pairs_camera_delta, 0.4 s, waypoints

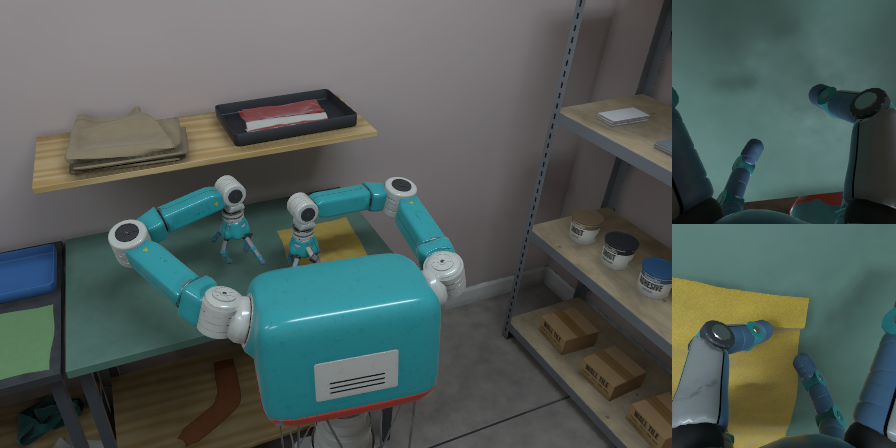R -92 137 1640, -1 84 55, -92 -22 33, 28, tips 0 -21 123, 95 0 109, 0 20 123, -95 0 110. L -287 87 1657, 0 83 56, 56 -47 69, 55, tips 0 34 123, 96 0 108, 0 -35 123, -95 0 110. Base. Camera 1858, 0 -83 -55

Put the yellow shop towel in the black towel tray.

R: position x=+17 y=-17 z=+2 rotation rx=-0.1 ry=-8.3 rz=-5.5 grip=+13 thumb thumb_x=+0 thumb_y=-7 thumb_z=+0 index index_x=+1 index_y=+0 index_z=+0 middle middle_x=+0 middle_y=+8 middle_z=+0 ring ring_x=-2 ring_y=+0 ring_z=-2 | L: position x=+6 y=+0 z=+1 rotation rx=-0.1 ry=-2.9 rz=-2.0 grip=+1 thumb thumb_x=+0 thumb_y=+0 thumb_z=+0 index index_x=+0 index_y=+0 index_z=+0 middle middle_x=+0 middle_y=+0 middle_z=+0 ring ring_x=-2 ring_y=+0 ring_z=-1 | base forward=+0 left=+0 turn_left=+0.0
